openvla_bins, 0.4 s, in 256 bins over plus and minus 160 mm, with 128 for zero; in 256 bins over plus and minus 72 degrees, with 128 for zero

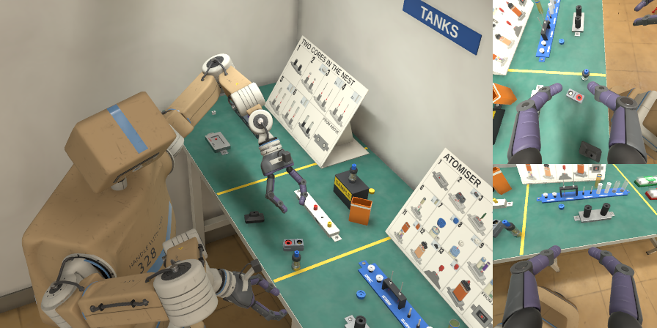R 74 323 1373, 77 37 52, 22 61 -77, 44, tips 0 -31 146, 0 30 147. L 123 107 1577, 36 93 -2, -86 32 -40, 40, tips 0 28 146, 0 -28 146. Base. Camera 1227, -1 -78 -62

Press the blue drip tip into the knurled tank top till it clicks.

done
